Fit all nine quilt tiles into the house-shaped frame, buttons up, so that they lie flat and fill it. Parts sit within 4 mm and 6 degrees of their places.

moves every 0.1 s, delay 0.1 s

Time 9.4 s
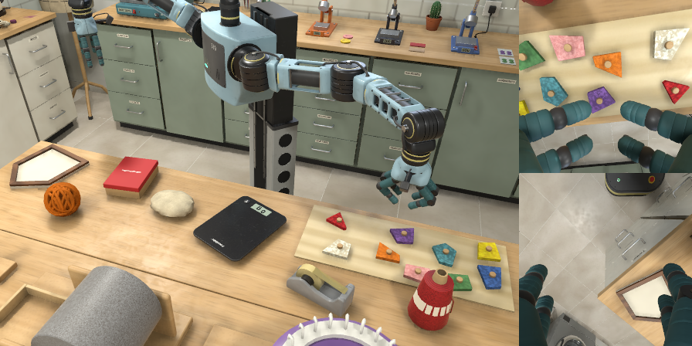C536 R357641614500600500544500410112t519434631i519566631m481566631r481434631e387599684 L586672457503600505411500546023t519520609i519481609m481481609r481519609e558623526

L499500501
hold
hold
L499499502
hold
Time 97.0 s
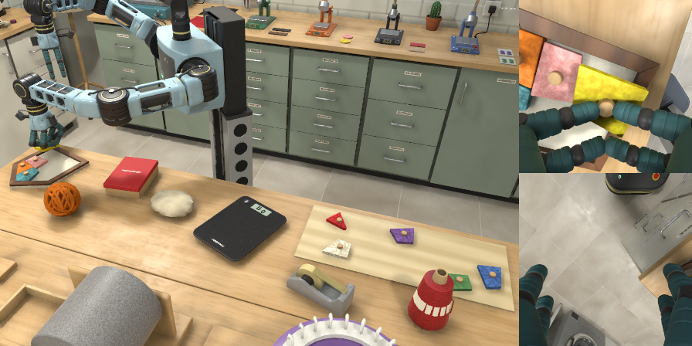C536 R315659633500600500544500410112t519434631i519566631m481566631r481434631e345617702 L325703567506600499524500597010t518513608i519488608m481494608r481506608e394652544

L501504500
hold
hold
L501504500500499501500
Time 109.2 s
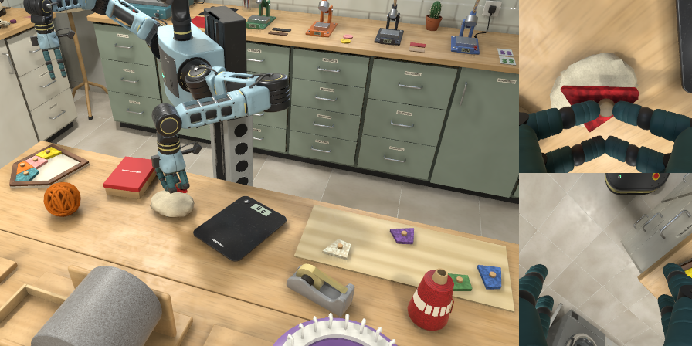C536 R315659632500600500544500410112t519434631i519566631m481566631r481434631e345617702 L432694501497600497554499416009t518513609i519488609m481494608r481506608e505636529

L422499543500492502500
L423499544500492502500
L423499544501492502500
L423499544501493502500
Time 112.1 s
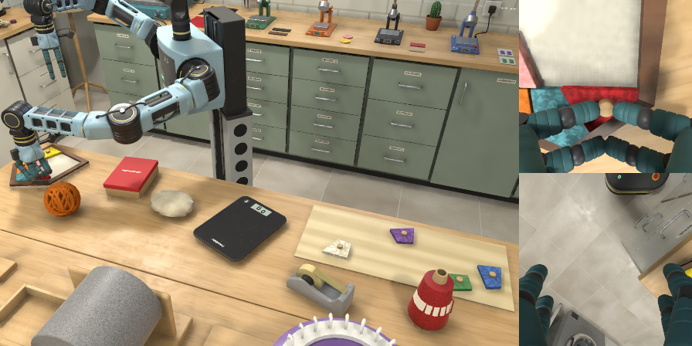C536 R315659633500600500544500410112t519434631i519566631m481566631r481434631e345617702 L325709531497600496579500439009t518513609i519488609m481494608r481506608e404659531

L499501497
L499501497
L500502498
hold
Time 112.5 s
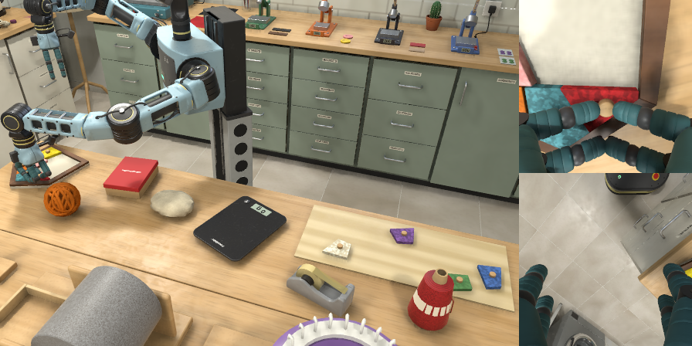C536 R315659633500600500544500410112t519434631i519566631m481566631r481434631e345617702 L324710529497600496579500439009t518513609i519488609m481494608r481506608e403659532

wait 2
Lt500499499i500502499m500502499r500499499
L501499500t500501500i500501500m500501500r500500501
L501498500t500502500i500498500m500498500r500502500
L502496500t500504500i500495500m500495500r500504500
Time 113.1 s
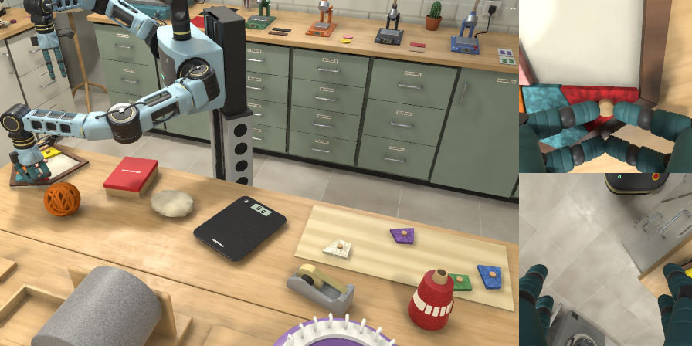C536 R315659633500600500544500410112t519434631i519566631m481566631r481434631e345617702 L324710529497600496579500439011t518514609i519487609m481493609r481507609e403659532

L502490501t500508500i500491500m500488500r500512500
L504483502500502500500t500506500i500493500
L512475508500507500500t500502500i500497500
L524470515500512500500m500496500r500504500
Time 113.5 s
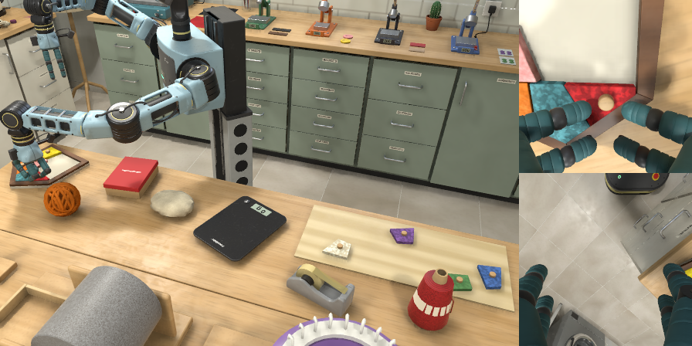C536 R315659633500600500544500410112t519434631i519566631m481566631r481434631e345617702 L325706530496600496578500437025t518521609i519480609m481482609r481518609e404658531

L544473521500519500500
L562479523500523499500r500501500
L576487517500522499500
L583491507501517498500
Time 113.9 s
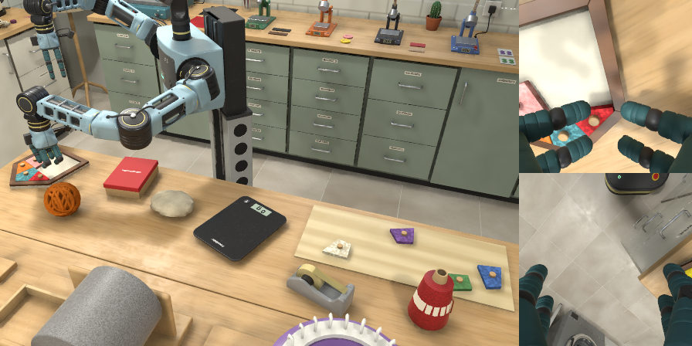C536 R315659633500600500544500410112t519434631i519566631m481566631r481434631e345617702 L342698537494600496561500421024t518520609i519480609m481481609r481519609e417659519

L586495494501510498500
L586496484501504498500
L585497474501497498500
L584498468501492498500
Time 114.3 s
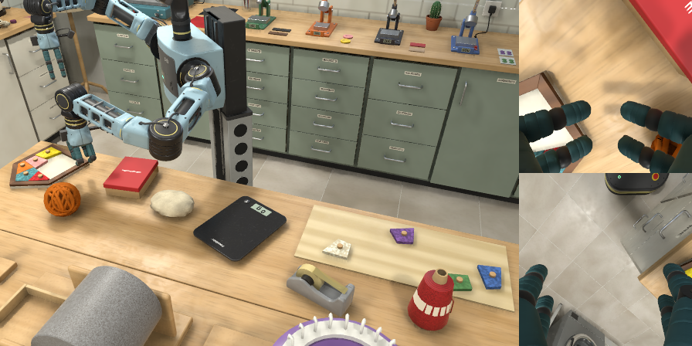C536 R315659633500600500544500410112t519434631i519566631m481566631r481434631e345617702 L370696533494600496555501417024t518520609i519480609m481480609r481519609e443659508

L582498464501492498500
L580499461
L579499460500500498500
L578499459500504498500
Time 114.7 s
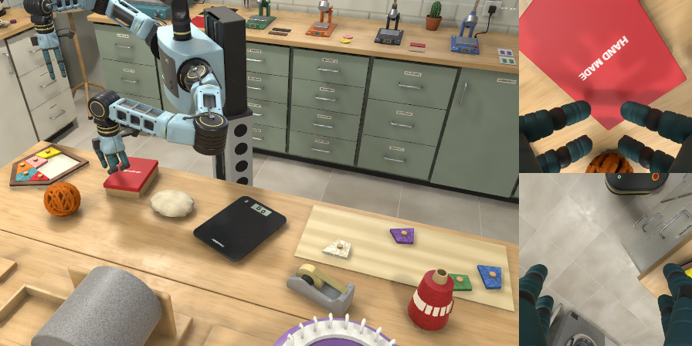C536 R315659632500600500544500410112t519434631i519566631m481566631r481434631e345617702 L396696520494600497560501420024t518520609i519480609m481480609r481519609e474650509

L577499459500507498500e578463538
L577499459500508498500e567468544
L576499461500508499500e558474548
L577499461500508499500e549479549
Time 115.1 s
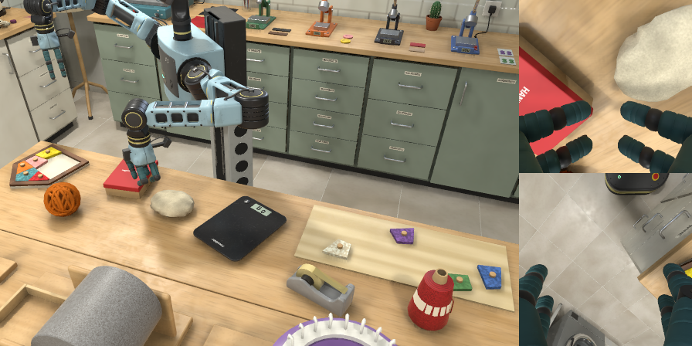C536 R315659633500600500544500410112t519434631i519566631m481566631r481434631e345617702 L421696506495600497553500415024t518520609i519480609m481480609r481519609e499638523

L578500463500508499500e542484549
L579500464500508499500e534489546
L580500466500508499500e528494542
L581500467499508499500
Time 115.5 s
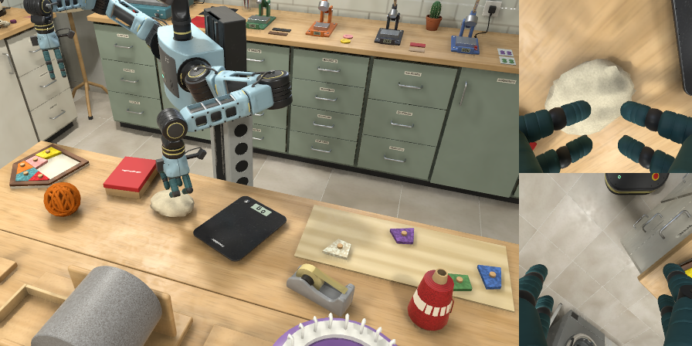C536 R315659633500600500544500410112t519434631i519566631m481566631r481434631e345617702 L447696494495600498545501411023t518520609i519480609m481480609r481519609e512634539

L581501470499508499500
L582501472499508499500
L583501474499508499500e510503522
L584501476499508499500e508505517
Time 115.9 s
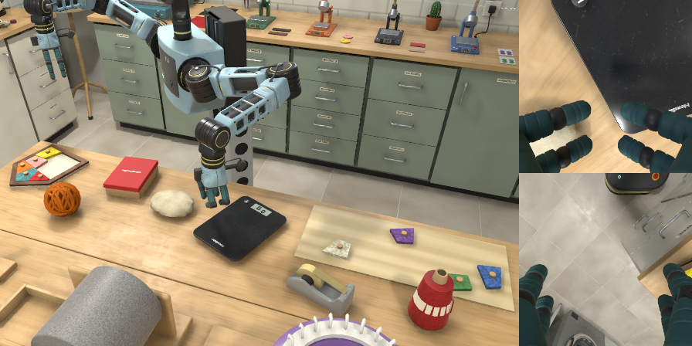C536 R315659632500600500544500410112t519434631i519566631m481566631r481434631e345617702 L474697484494600499536501407023t518520609i519480609m481480609r481519609e517634549

L584502478499508499500e506508511
L585502480499508499500e503506504
L586503482499508498500e502508501
L585503484499508498500
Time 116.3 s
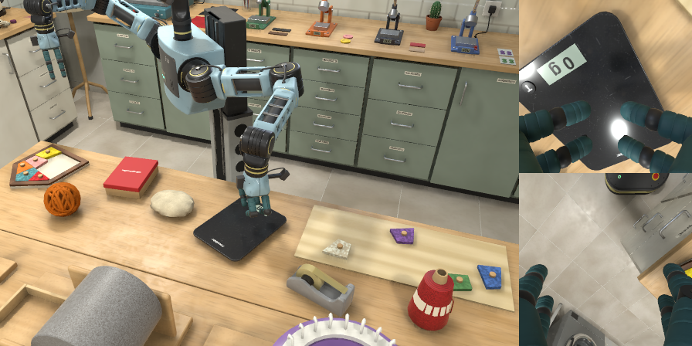C536 R315659632500600500544500410112t519434631i519566631m481566631r481434631e345617702 L502698477493600499527501404023t518520609i519480609m481480609r481519609e519636552

L581503487499508498500
L575503489499507498500
L563504492500506498500
L550505494500505498500
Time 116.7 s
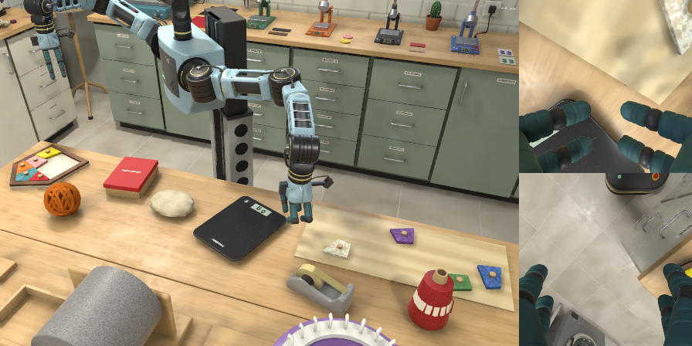C536 R315659632500600500544500410112t519434631i519566631m481566631r481434631e345617702 L527699472494600499519501402023t518520609i519480609m481480609r481519609e518639548

L534507497
L520507499499502499500
L509505500
hold
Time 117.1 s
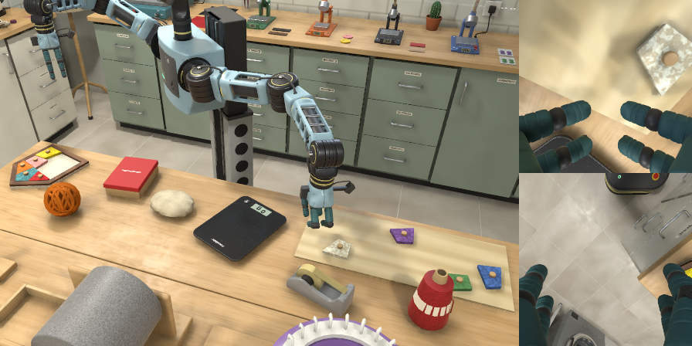C536 R315659632500600500544500410112t519434631i519566631m481566631r481434631e345617702 L536701471494600499516500401023t518520609i519480609m481480609r481519609e517641545

hold
L500500500
hold
hold
B499502500
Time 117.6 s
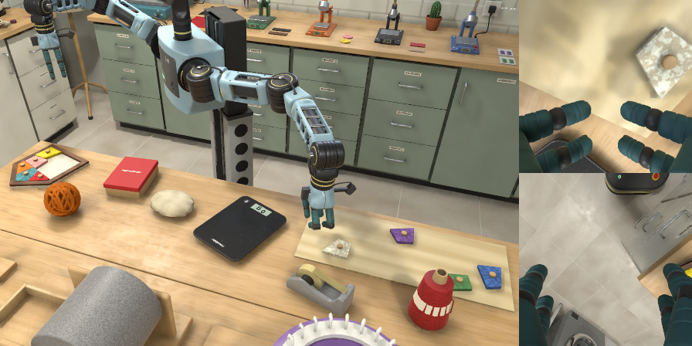C536 R315659632500600500544500410112t519434631i519566631m481566631r481434631e345617702 L536702471495600499516500401023t518520609i519480609m481480609r481519609e517641545

B494506500
B488513500
L503500501500500500500 B481520500
B475527500
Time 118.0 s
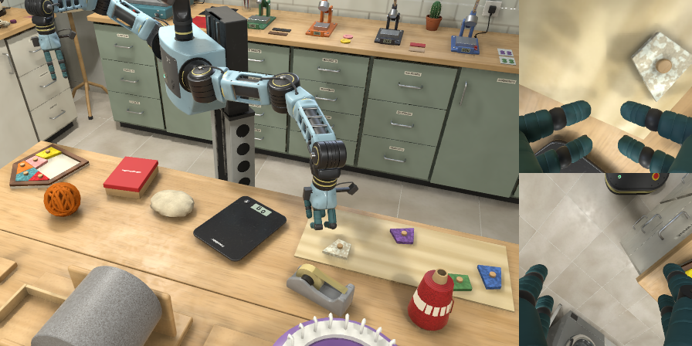C536 R319660631501600500544500410112t519434631i519566631m481566631r481434631e351617699 L540701470495600499516500401023t518520609i519480609m481480609r481519609e523641542

B469533501
B464539501
B460543501
B457546500
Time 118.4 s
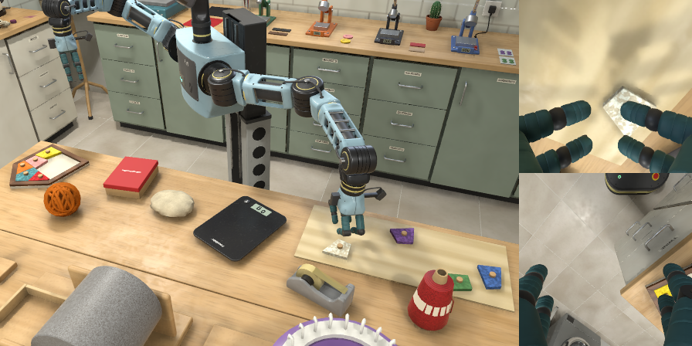C536 R339659624500600500545500411112t519434631i519566631m481566631r481434631e372617692 L560701463495600499516500401023t518520609i519480609m481480609r481519609e543641535

B455549500
B453551501
B452552501
B452552501
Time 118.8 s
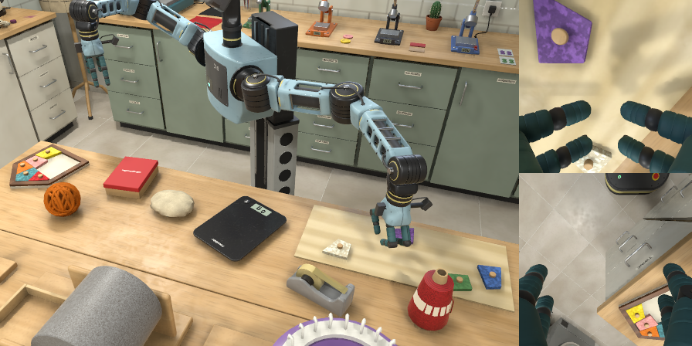C536 R365659613500600500545500411112t519434631i519566631m481566631r481434631e399617681 L587702453495600499516500401023t518520609i519480609m481480609r481519609e571641525

B453550501
L500499501 B455548501
B458545500
B462541500
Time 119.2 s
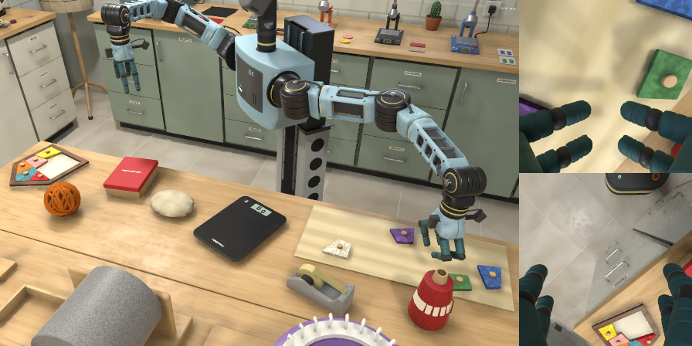C536 R393659603500600500545500411112t519434631i519566631m481566631r481434631e425617671 L615702443495600499516500401023t518520609i519480609m481480609r481519609e597641515

B466536501
B472530501
B478524500
B484518500
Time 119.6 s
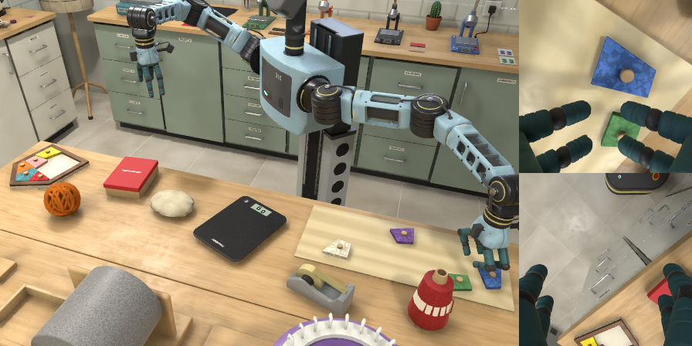C536 R412659596500600500545500411112t519434631i519566631m481566631r481434631e442617665 L634702436495600499517500401023t518520609i519480609m481480609r481519609e614641509

B490511500
hold
hold
hold
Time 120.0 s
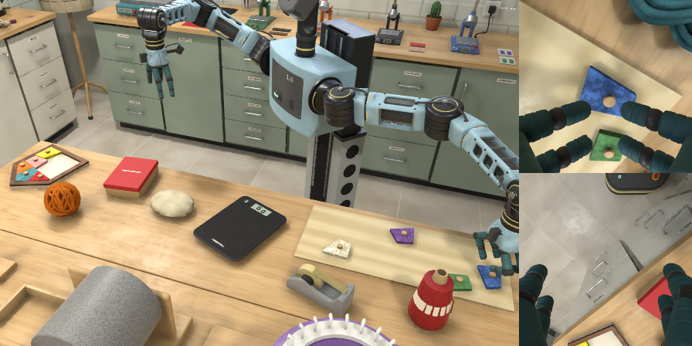C536 R417659594500600500545500411112t519434631i519566631m481566631r481434631e445617664 L639702434495600499517500401023t518520609i519480609m481480609r481519609e618641508

hold
hold
hold
hold
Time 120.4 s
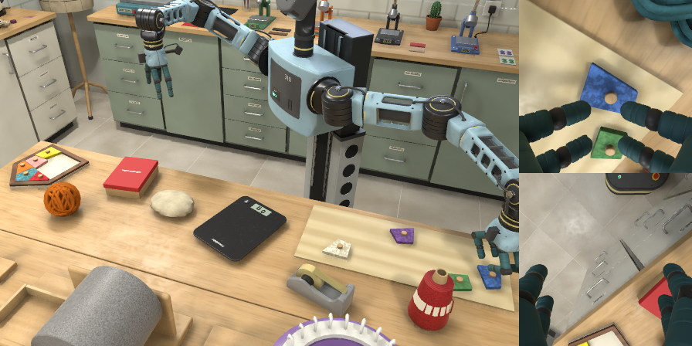C536 R416659594500600500545500411112t519434631i519566631m481566631r481434631e445617663 L638702434495600499517500401023t518520609i519480609m481480609r481519609e618641508

hold
hold
hold
hold
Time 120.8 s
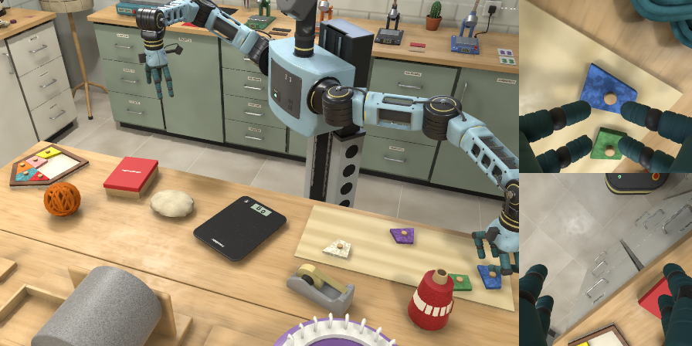C536 R416659594500600500545500411112t519434631i519566631m481566631r481434631e445617663 L638702434495600499517500401023t518520609i519480609m481480609r481519609e618641508

L499499500
L497499499
L494502497
L493505497
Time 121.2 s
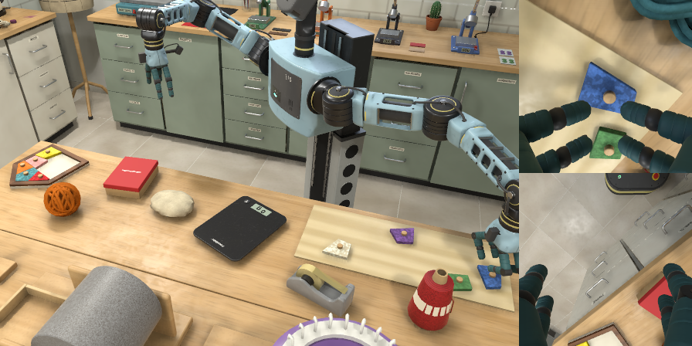C536 R416659594500600500545500411112t519434631i519566631m481566631r481434631e445617663 L637702434495600499517500401023t518520609i519480609m481480609r481519609e618641507

L494510497
L496513498
L498518500
L500520501
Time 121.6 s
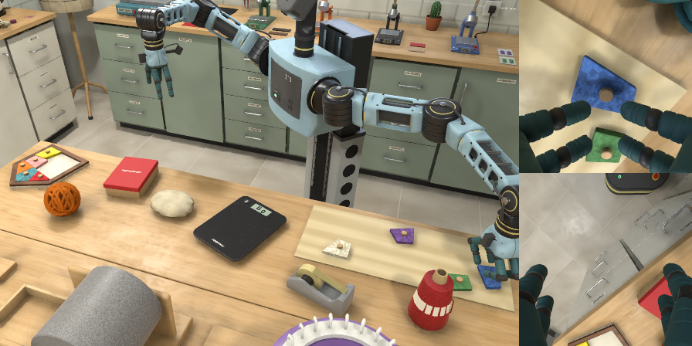C536 R416659594500600500545500411112t519434631i519566631m481566631r481434631e445617663 L635706432495600499517500401023t518520609i519480609m481480609r481519609e617643506

L500518501
L500513501
L500507501
hold
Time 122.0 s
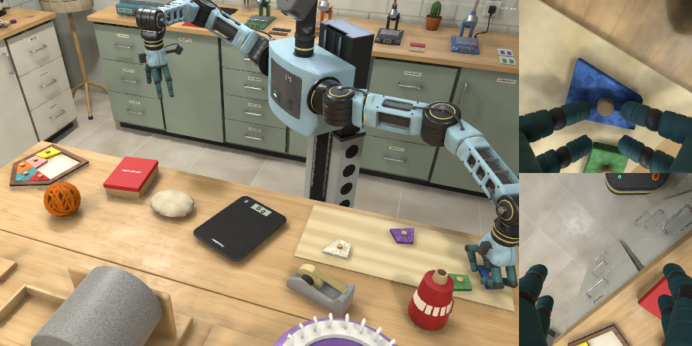C536 R416659594500600500545500411112t519434631i519566631m481566631r481434631e445617663 L635711432495600499517500401023t518520608i519481608m481480609r481519609e617645506

hold
Lt500500501i500499501
hold
Li500499502
Lt500496501i500504501m500505500r500495500
hold
Lt500495500r500495500
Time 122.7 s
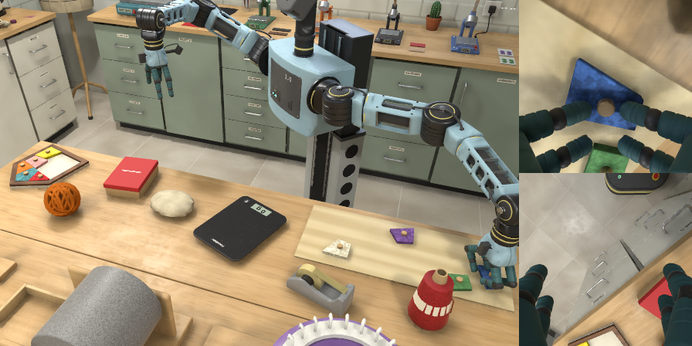C536 R416659594500600500545500411112t519434631i519566631m481566631r481434631e445617663 L635711433495600499517500401019t518517609i519482608m481482609r481517609e617645506

Lt500495500i500504500m500505500r500495500
Lt500496500i500504500m500505500r500495500
Lt500501501i500504501m500505500r500495500
Li500499501m500505500r500495500
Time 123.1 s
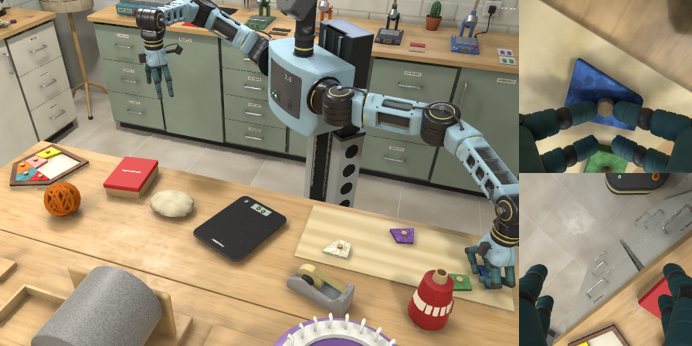C536 R416659594500600500545500411112t519434631i519566631m481566631r481434631e445617663 L635711432495600499517500401010t518513608i519486608m481488609r481512609e617645506

Lm500505500r500495500
Lm500505500r500495500
Li500500501m500501500r500499500
Lt501499499i500503499m500501498r500499498
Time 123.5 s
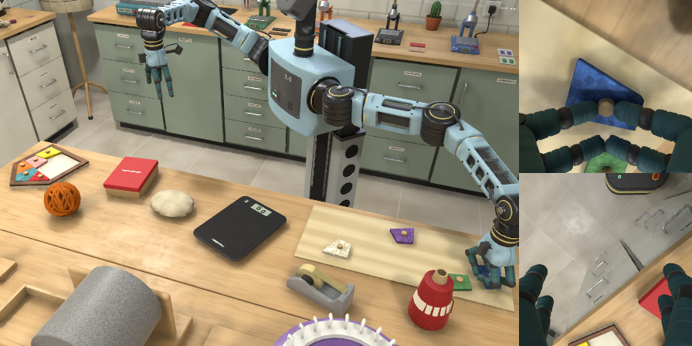C536 R416659594500600500545500411112t519434631i519566631m481566631r481434631e445617663 L635711433495600499517500401011t518514608i519487608m481493608r481507609e617645506

Lt501498499i500504498m500502497r500498497
Lr500497497
Li500503499
Lm500502499
hold
L501497501
L501489501
L499478501
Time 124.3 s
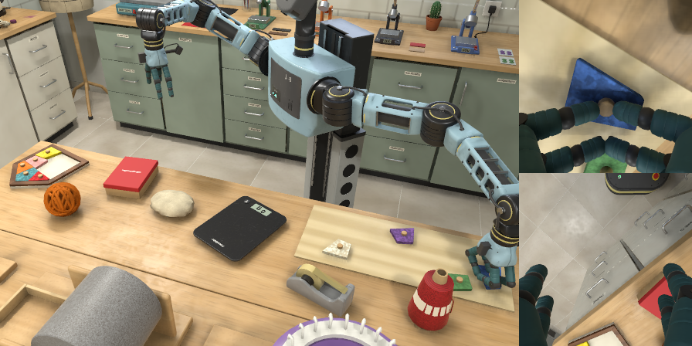C536 R416659594500600500545500411112t519434631i519566631m481566631r481434631e445617663 L635711432495600499517500401010t519513608i519488608m481493608r481506608e617644506

L497464502500502500500
L486457505500507500500
L471456509500516500500e505484515
L452464514500526501500e507487520
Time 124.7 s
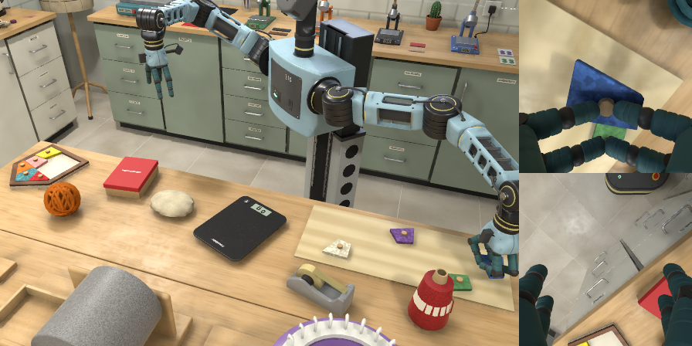C536 R416659594500600500545500411112t519434631i519566631m481566631r481434631e445617663 L631698433495600499510500400010t519513608i519488608m481493608r481506608e618639508

L434477519500536501500
L423488524500543501500
L417495528500547501500
L417498531501548501500
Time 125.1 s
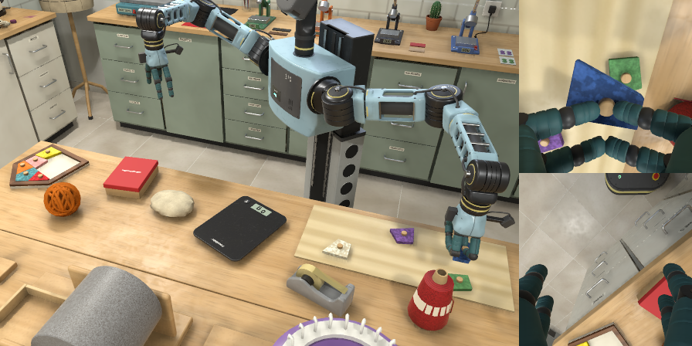C536 R416659594500600500545500411112t519434631i519566631m481566631r481434631e445617663 L608692440496600501466499406010t519513608i519488608m481493608r481506608e620635515

L418499533501548501500e501501503
L420499534501549501500e499504496
L421499535501549501500e498505491
L422499536501549501500e495504484
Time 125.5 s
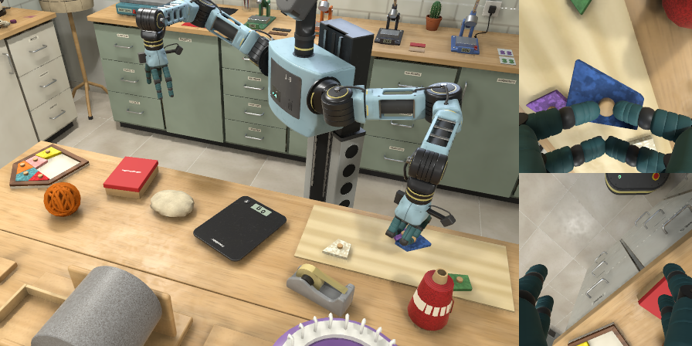C536 R416659594500600500545500411112t519434631i519566631m481566631r481434631e445617663 L581692450498600503421500438010t519513608i519488608m481493608r481506608e620635515

L423500537501549501500e492505477
L424500537501549501500i501503498e488506470
L425499537501549501500e483507463
L426499538501549501500e477508457
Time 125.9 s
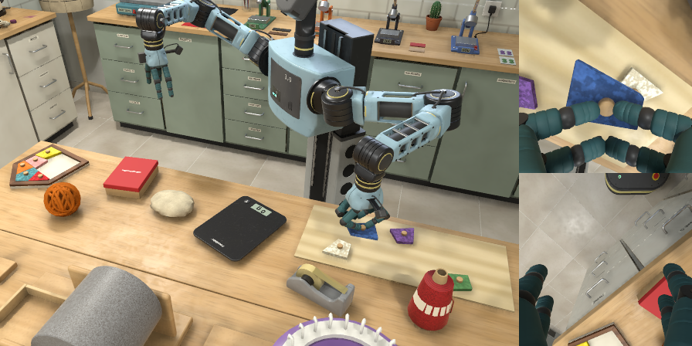C536 R416659594500600500545500411112t519434631i519566631m481566631r481434631e445617663 L556692462501600505401501490010t519513608i519488608m481493608r481506608e616637506

L427499538501549501500e469510451
L427500537501549501500
L427500537501548501500i501503498
L426500537501548501500i501503498
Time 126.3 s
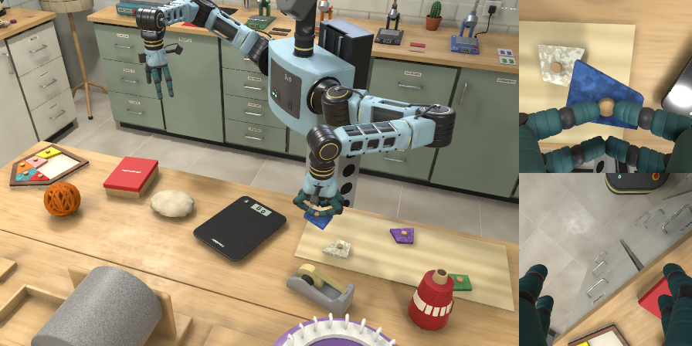C536 R416659594500600500545500411112t519434631i519566631m481566631r481434631e445617663 L531692474504600504410501544010t519513608i519488608m481493608r481506608e604640489

L426499537500549502500i501503498
L425499537500549502500i501503499
L425499537500549501500i501503499
L424499537501548501500i502503498
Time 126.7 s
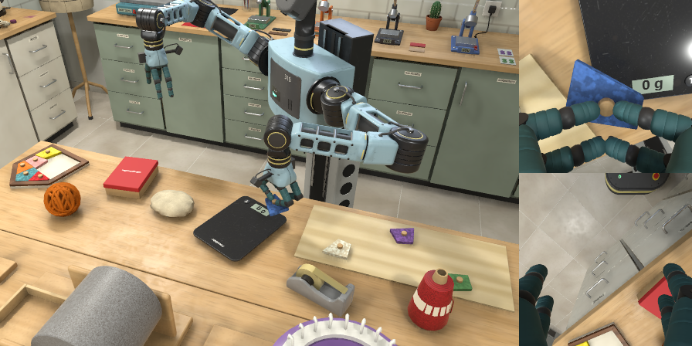C536 R416659594500600500545500411112t519434631i519566631m481566631r481434631e445617664 L507692485505600502447501585010t519514608i519488608m481493608r481506608e579648473

L423499537501548501500i502503498e406521485
L425499535500547501500i502503498e410516496
L428499533500545501500i502503498e416509505
L436499530500539502500i502503498e427501511
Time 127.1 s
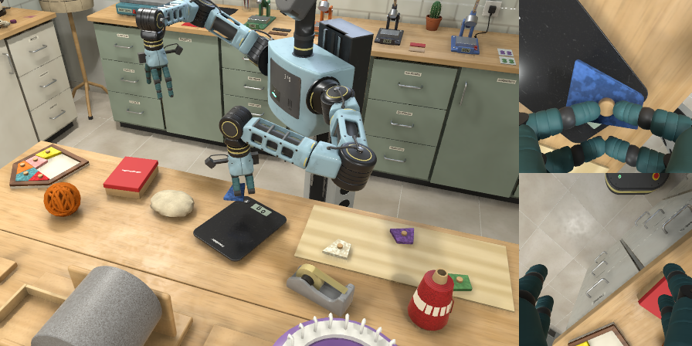C536 R416659594500600500545500411112t519434631i519566631m481566631r481434631e445617664 L482692496507600500498500600010t519514608i519488608m481493608r481506608e548654470

L447499525500533502500i502503498e442495513
L460499518499525502500i502503498e458494512
L473499512499517502500i502503498e473496509
L484499508499510502500i502503498e484498506
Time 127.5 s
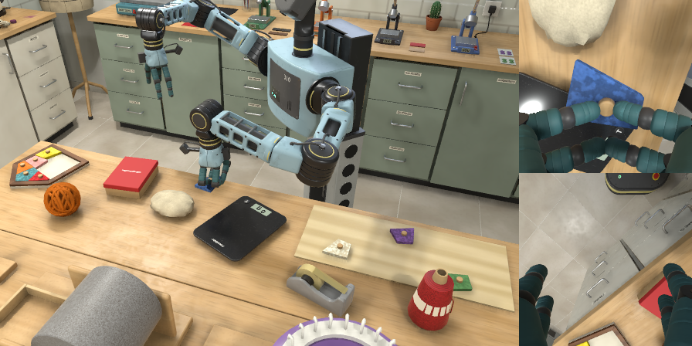C536 R416659594500600500545500411112t519434631i519566631m481566631r481434631e445617664 L467692503506600499530500595010t519514608i519488608m481493608r481506608e532652474

Li502503498
L498499502500502501500i502503498
Li502503498
Li502503498
